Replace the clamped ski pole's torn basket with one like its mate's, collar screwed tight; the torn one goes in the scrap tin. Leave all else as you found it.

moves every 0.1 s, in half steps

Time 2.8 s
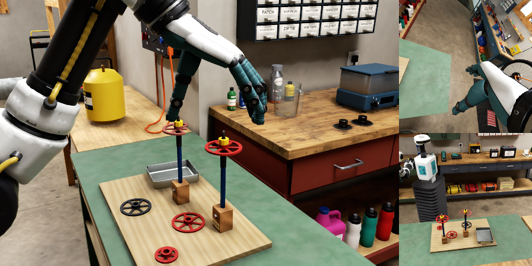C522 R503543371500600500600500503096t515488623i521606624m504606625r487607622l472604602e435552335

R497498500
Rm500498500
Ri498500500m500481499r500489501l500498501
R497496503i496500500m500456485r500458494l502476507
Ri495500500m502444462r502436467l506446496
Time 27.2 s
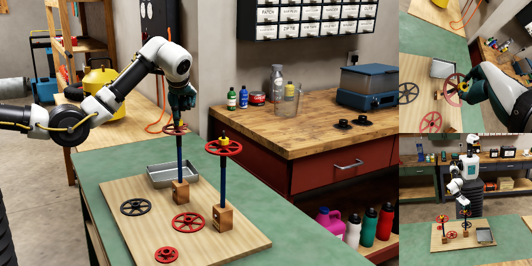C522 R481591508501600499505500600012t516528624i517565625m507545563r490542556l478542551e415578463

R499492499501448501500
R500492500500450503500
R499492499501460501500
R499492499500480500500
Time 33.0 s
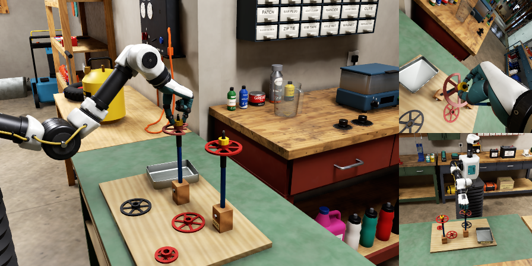C522 R482591508500600499579500562011t517528624i515564625m506544563r490541557l478541551e405590470

R499492499501386501500
R499492499501388501500t499518494r499502499
R499490499501406501500
R499490499501430501500
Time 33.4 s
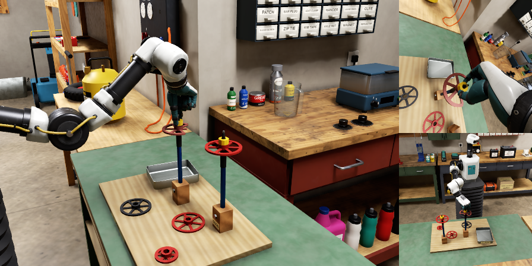C522 R482591508500600499514501599012t517528624i515564626m506545563r490543556l478542551e414578463

R499490499501446501500
R499490499500450500500
R499490499500456500500
R497490497500474500500
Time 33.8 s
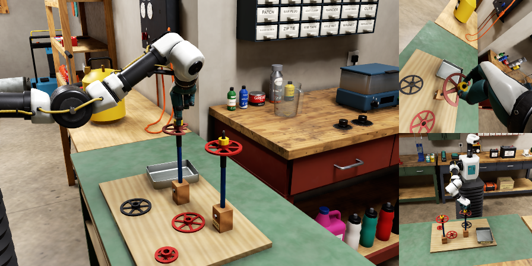C522 R482591508500600500481500598012t517528624i515565626m506545563r490543555l478542551e418564464

Rt497518494
hold
hold
R496496499500500500500
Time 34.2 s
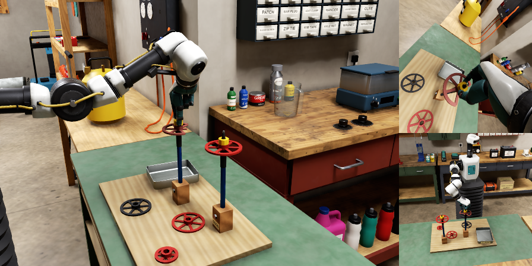C522 R482591508500600500473500596011t517528624i515565626m506545563r490543555l478542551e418562464

hold
hold
hold
R497496500500500500500
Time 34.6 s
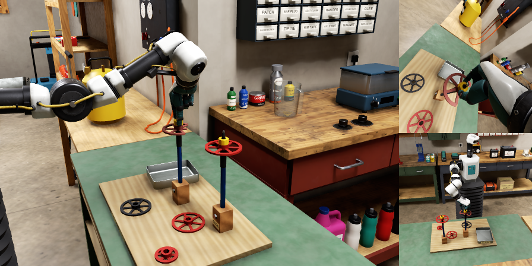C522 R482591508500600500472500596011t516528624i515565626m506545563r490543555l478542551e418562464

hold
hold
Rt497518495
Rt497515496i503483495
R497494500t499506498i501493498
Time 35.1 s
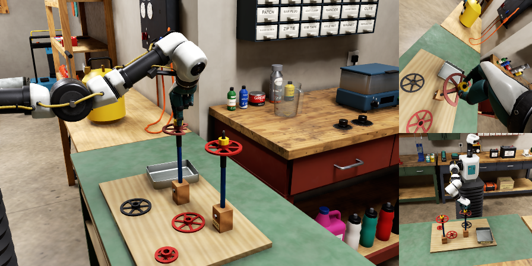C522 R482591508500600501472500596012t516528624i515565626m506545563r490543555l478542551e418562464

R499490499499506501500t500499500i500501500
R499490499499520501500t500497500i499503500
R499492499499538501500t500496500i500505500
R494496497499550501500t500495500i500506500m500498503r500498504l501498502
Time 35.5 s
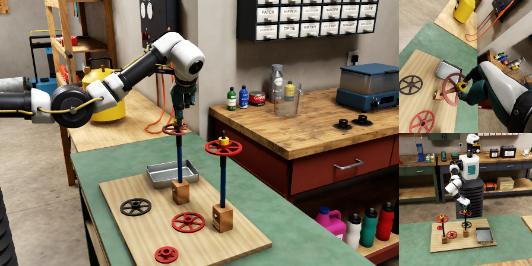C522 R482591508500600500485500599016t516525624i515568626m506545563r490543555l478542551e417568463

R494496500500552500500t499497500i500504500m500499506l500499503
R494496500499566499500t499499500r500498507l501498506
R496498502499586499500i500499500m500500506r500500504l500499504
R496498502500598500500m500500506r500500503
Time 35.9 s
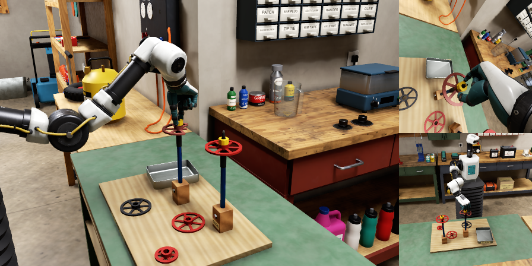C522 R482591508500600499534501594020t515522624i515572626m506544569r490541562l478540556e412583463

R496496502500600500500r500500502l500500502
R497496500500600500500m500500502r500500502
R497498500500600500500m500500502r500500502
R499498501497602500500r500500502l501500501
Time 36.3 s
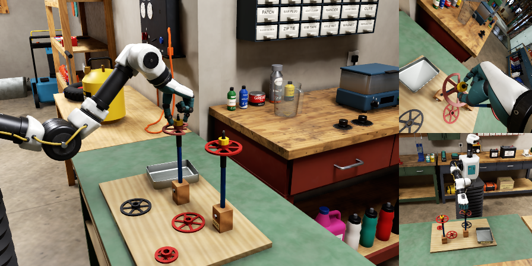C522 R482591508500600501588500548020t515523624i515571626m507544573r490541564l478540558e403591472

R497498503497602500500l501500501
R497496503497602500500r500499501
R496498502497600500500r500499501l500499501
R497496500497598500500
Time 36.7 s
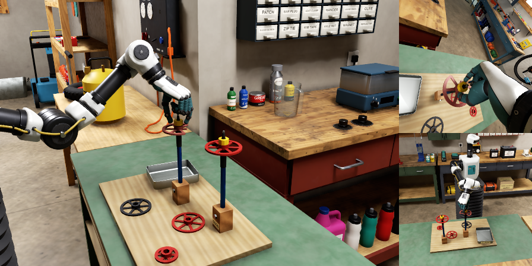C522 R482591508499600501597501478020t515523624i515571626m507543574r490540566l479539559e398586482

R497496500497596500500
R497496500499582499500
R496496502499562499500
R496496502500550500500
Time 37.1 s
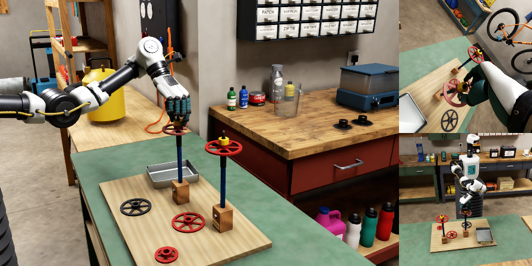C522 R482591508500600500569500428020t515523624i515571626m507543574r490540566l478539560e401572487

R497496500500546500500
R497496500500538500500
R496496499500522500500
hold
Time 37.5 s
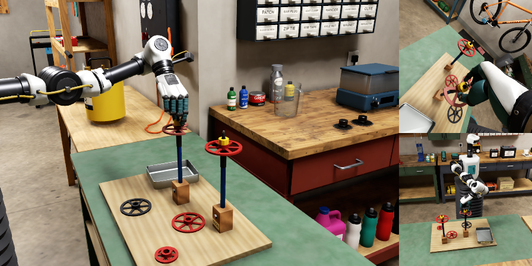C522 R482591508500600500548500412020t515523624i515571626m507543574r490540566l478539560e403558488

hold
hold
Rt500505500i500493500
hold
Ri500493500
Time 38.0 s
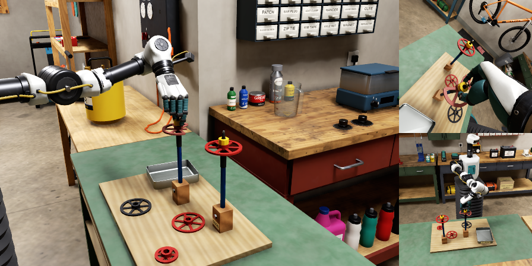C522 R482591508499600500548500412014t515526624i515567626m507543574r490540566l478539560e403558488

R496496499501498499500t499500500i500497499
Rt500507498i501491497m500500499r500500499l501500499
R496498502500494500500t501514496i503484495m500500497r500500497l501501497
R496496502500480500500t501519494i503480493
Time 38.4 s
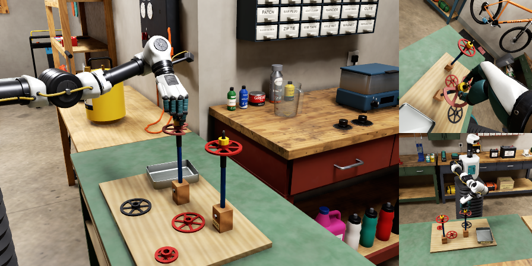C522 R482591508500600500550500413013t515526624i515565625m507544573r490540565l479539559e403560488

R496496502500462500500i503481494m500500497r500500497
R494496500500454500500t501517495m500500497r500500497l501500498
R496494499499452499500m500500497l501500498
R496494499500442500500m500500497r500500497l500500498
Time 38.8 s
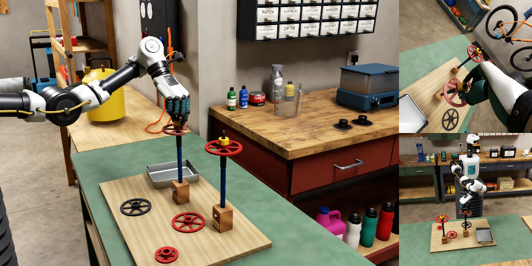C522 R482591508499600500570500429011t516528624i515564625m507544570r490540562l479540556e400574487

R496494499500422500500m500500497r500500497l500500498
R496494499500404500500
R496494499500392500500m500500497r500501497l500501498
R496494499500388500500
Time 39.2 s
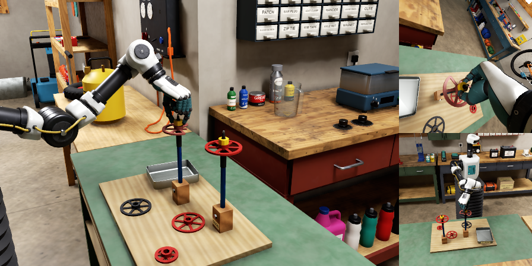C522 R482591508499600500598501480012t517527624i515564625m507544567r490540559l479540554e398587481

R497494500501386499500t499517495m500500497l500501498
R497492500501386499500
R496492499501384501500m500501498r500501499l500501499
R497492500501384501500
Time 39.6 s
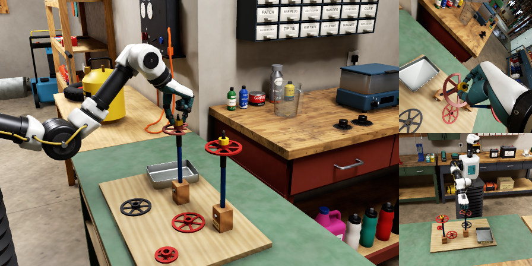C522 R482591508500600499575500566012t517528624i515564625m507544564r490541557l478541551e406590469

R499492499501384501500
R497490497501392501500t498517495r499502499
R497490497501414501500
R497490497501436501500
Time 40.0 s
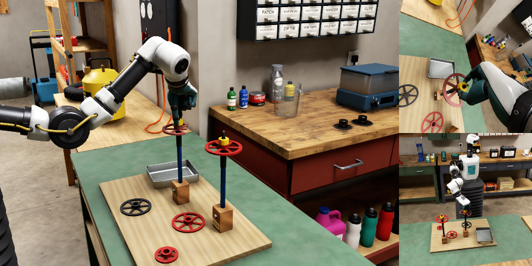C522 R482591508500600499510501600012t517527624i515564625m507545563r490543556l478542551e415577463

R499490499500448500500
R499492499500450500500
R497490497500462500500
R497490497500480500500
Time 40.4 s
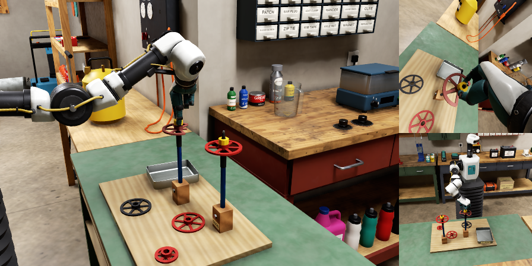C522 R482591508500600500478500598012t517527624i515564625m507545563r489543556l478542551e418563464

hold
hold
hold
R496496499500500500500
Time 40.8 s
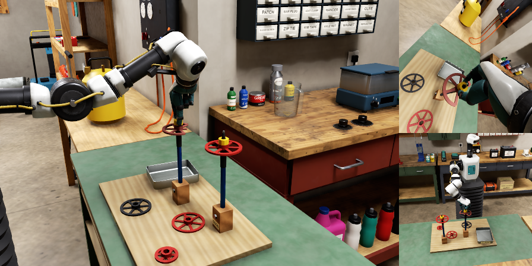C522 R482591508500600500473500596012t517528624i515564626m507545563r489543556l478542551e418561464

hold
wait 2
R496496502500500500500
hold
Rt497517495
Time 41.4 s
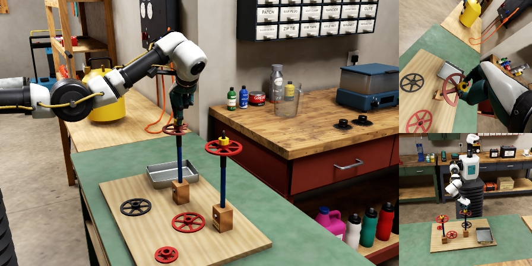C522 R482591508501600501472500596012t517527624i515564625m507545563r489543556l478542551e418562464

hold
R496496499t497512497i502486496
R497492497499502501500t500504499i501496499
R499490499499510501500t500499500i500501500
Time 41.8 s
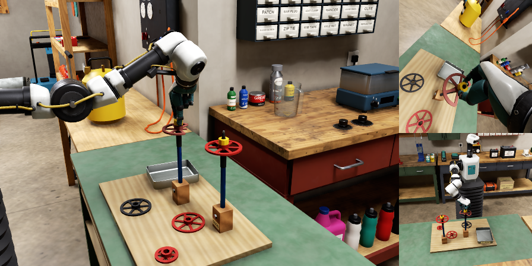C522 R482591508501600501472500596012t516527624i515564626m507545563r489543556l478542551e418562464

R499492499499526501500t500497500i500503500
R497494497499542501500t500496500i500504500
R494496497499550501500
R494496500500556500500t500499500
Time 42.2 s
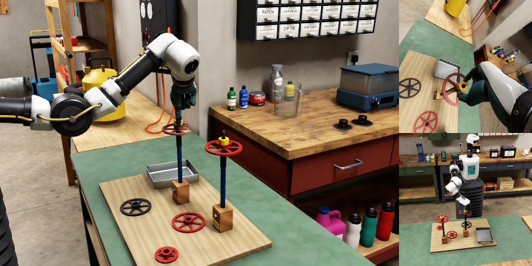C522 R482590508500600500497500600019t516523624i515569626m507545563r489543556l478542551e416573463

R496496502500572500500i500502500m500499502r500499502l500500501
R496498502500590500500t499500500m500499506r500498504l501498503
R496498502500598500500m500498507r501497505l501498505
R496498502500600500500m499499507r500499506l500499503
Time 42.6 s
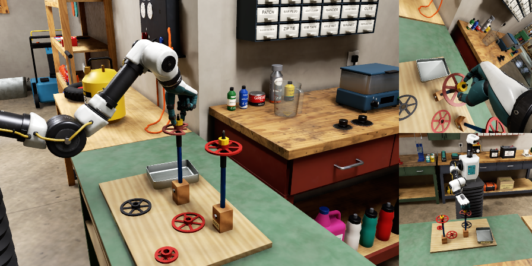C522 R482591508500600500554500584019t516523624i515571626m507543568r490541559l478540554e409587465

R497496500499602499500m499500506r500500504l500500502
R497498500497602500500r500500504l500500502
R496498502497602500500r500500502
R497498503497600500500r500500502
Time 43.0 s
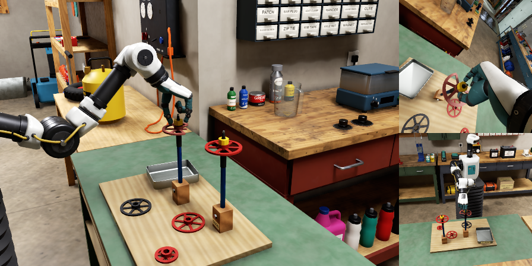C522 R482591508499600501597500526019t516523624i515571626m506543574r490540564l478540557e401590476

R497496503497600500500r500500502l501500502
R497498500497600500500
R497496500497600500500
R497496500499594499500l500499501
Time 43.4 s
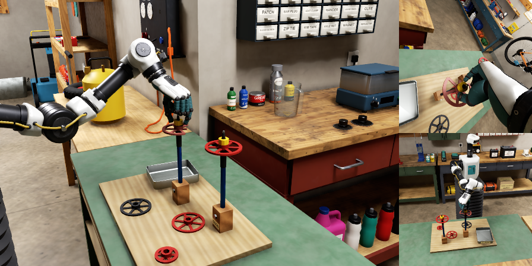C522 R482591508499600500590501456019t516523624i515571626m506543574r490540566l479540559e399581485

R497496500499576499500
R497498500499556499500
R496496502500546500500
R496496502500544500500
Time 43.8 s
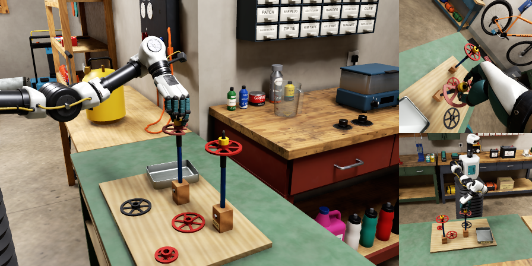C522 R482591508500600500561500421019t516523624i515571626m506543574r490540566l478539559e401568488

R497494500500536500500
R496496499
hold
hold
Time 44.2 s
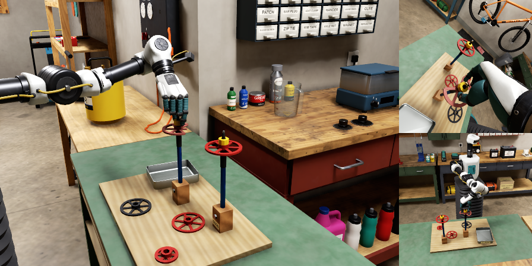C522 R482591508500600500548500412019t516523624i515571626m506543574r490540566l478539559e403558488

hold
Rt499504500i500493499
hold
hold
Rt500504500i500501500
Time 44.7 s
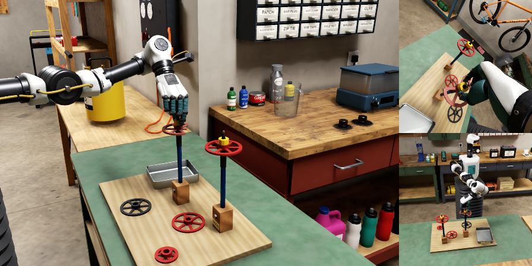C522 R482591508500600500548500412014t515526624i515566625m506543574r490540566l478539559e403558488

R496496499500498500500t500501500i500498500
R496496499500494500500t501508498i501491498m500500499r500500498l501501499
R497496500501478499500t501515496i502484496m500500497r500500497l501500497
R497496500501462499500t501517495i502482494
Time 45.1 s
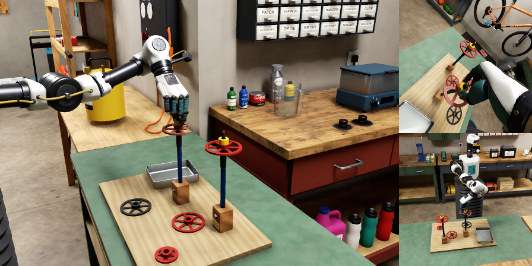C522 R482591508500600500557500418011t515528624i515565625m506543572r490540564l479539558e402563488

R496496499500454500500t501518495i503482494m500500497r500500497l501500497
R496496499500452500500m500500497r500500497l501501497
R496496499500444500500m500500497
R496496502500422500500m500500497r500500497l500500498
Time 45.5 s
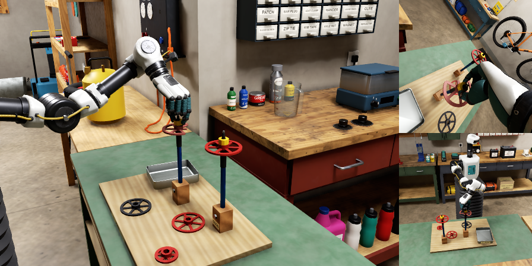C522 R482591508499600500584501446011t515528624i516565625m506543568r490540561l479540554e400577486

R497494500500402500500m500500497r500500497l500500498
R496494499500392500500
R496494499501388499500m500500497r500501497l500501498
R497494500501384499500
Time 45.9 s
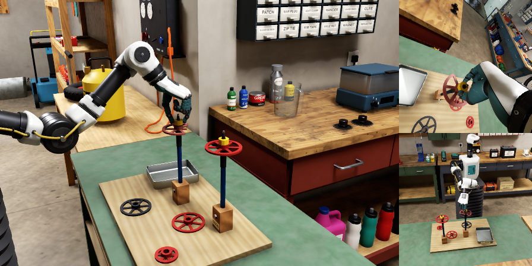C522 R482591508499600500598501521011t516528624i516565625m506543565r490541558l479540552e400589479

R497494500500384500500
R497494500500386500500m500501498r499501499l500501499
R497492500500384500500
R499492499501384501500
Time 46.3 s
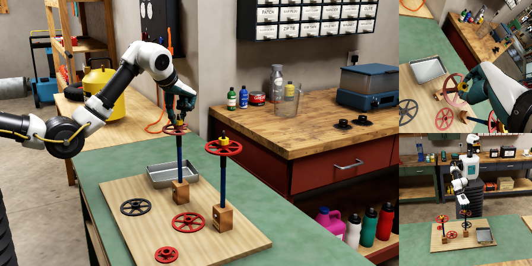C522 R482591508500600499551501586011t516528624i516565625m506544563r490542557l478541551e408587467

R499492499501392501500m500501500r500501499
R497492497503414500500
R496492499503436500500
R499492499501448501500
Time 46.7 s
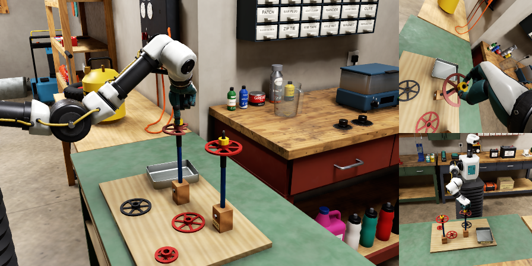C522 R482591508500600500496500600012t516528624i516565625m506545563r490542556l478541551e416575463

R499492499499450501500
R499492499500460500500
R496492499500480500500
hold
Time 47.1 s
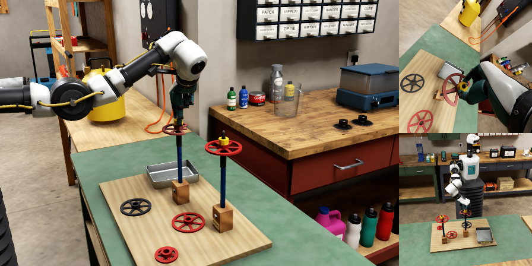C522 R482591508500600500473500596012t517528624i516565625m506545563r490542556l478541551e418561464

hold
Rt499513496i501487496r500501500
R496492499500506500500t499505499i500495499r500501500
R499492499500522500500t500499500i500501500r500499500
R499492499500540500500t500497500i500503500r500499500
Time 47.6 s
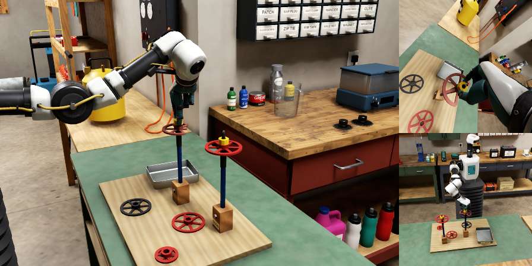C522 R482590508500600500479500598013t517527624i516566625m506545563r490543556l478541551e418565464

R496494499500550500500t500496500i500504500
R494498500499554501500
R494498500499570501500
R496498502499590501500m500499504r500499502l500499502
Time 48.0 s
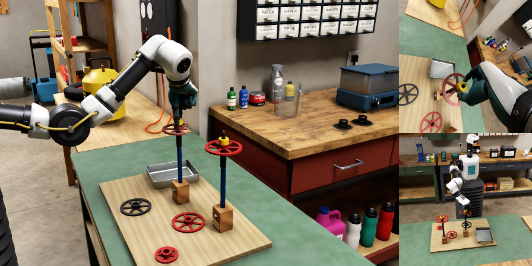C522 R482590508500600500520500598019t516524624i516570625m506545563r490542556l478541551e414579463

R496498502500598500500t499499500m500498507r500499506l500498505
R496498502499602499500i500501500m500498508r500499506l500499504
R496498502499602499500m500500506l500499503
R496498502497602500500m500500502r500500502l500500502
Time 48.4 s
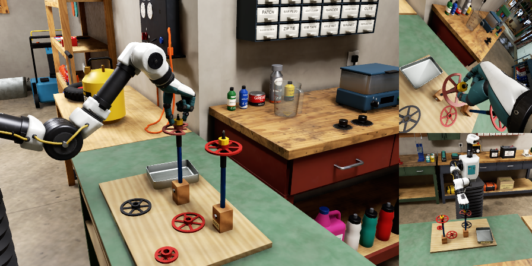C522 R482590508500600500580500560019t516523624i516571625m506543571r490541562l478540555e405590470

R497498500497600500500i499500500m500500502r500500502
R497498500497600500500m500500502r500500502l501500502
R497498500499602499500r500500502
R497498503497602500500m500501502r500500502l501500502
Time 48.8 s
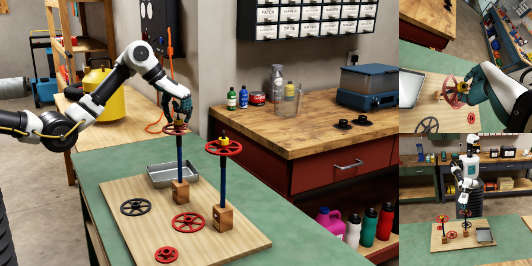C522 R482590508500600501600500502019t516523624i515571625m506543573r490541564l478539557e399588481

R497498503497600500500l500500502
R497496503497594500500
R497496500499576499500
R496494499499558499500
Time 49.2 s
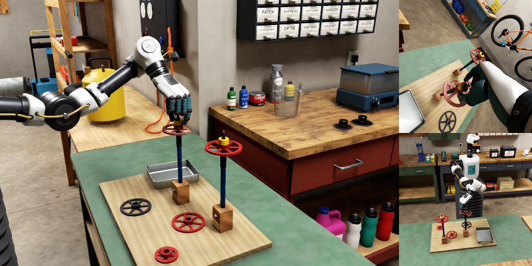C522 R482591508500600500574500433019t516523624i515571625m506544574r490541566l478539559e400574487

R496496499500548500500
R497496500500544500500
R497496500500536500500
R496496499500520500500
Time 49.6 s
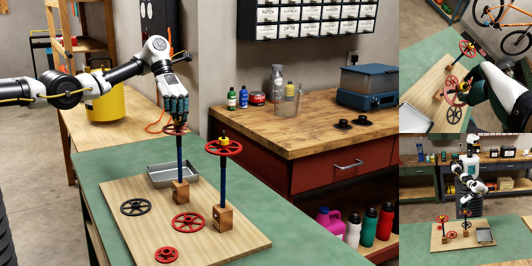C522 R482591508500600499550500413019t516523624i515571625m506544574r490541566l478539559e403559488

hold
hold
hold
Rt499505500i500495500
hold
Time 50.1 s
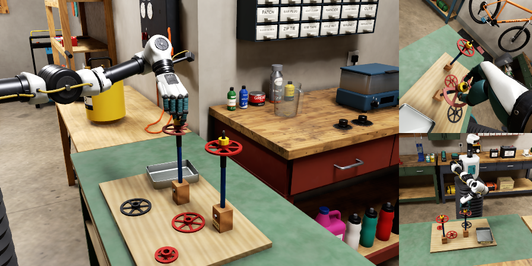C522 R482591508500600500547500412019t515523624i515570625m506544574r490541566l478539559e403558488

R494498500501498499500i500494500
Rt500499500i500494500
R496496499500498500500t500499500i500497500
R497496500500494500500t501507498i501493498m500500499
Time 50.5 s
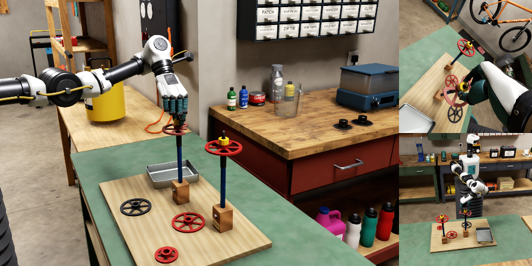C522 R482591508500600500548500412015t515525625i515566626m506544574r490541566l478539559e403559488

R496496502500480500500t501515496i502487495m500500497r500500497l501500498
R496496502500462500500t502521494i503482493
R496496502500452500500t501518495i503482494m500500497l501500497
R496494499500452500500m500500497r500500497
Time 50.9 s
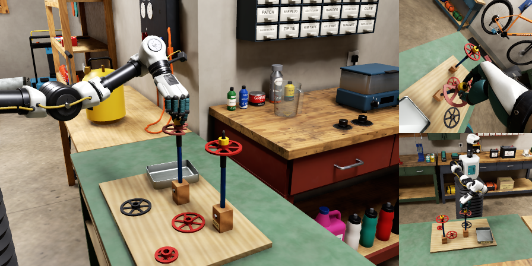C522 R482591508499600500567500426011t516528624i515564625m506544571r490540563l479539557e401571487

R496494499500444500500m500500497l500500498
R497494500500422500500m500500497r500500497l500500498
R497494500500402500500m500500497r500500497l500500498
R496494499501392499500
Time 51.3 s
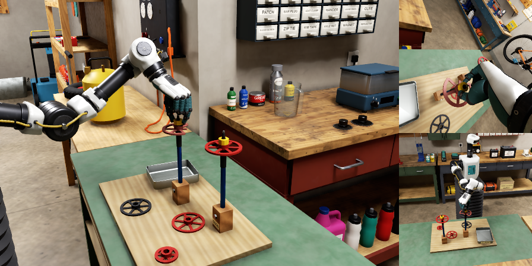C522 R482591508499600500595501470011t516528624i515564625m507544568r490540560l479540555e399584483

R496494499501388499500m500500497r500501497l500501498
R497492500500384500500
R497492500500384500500m500500497l500501498
R496492499501384499500
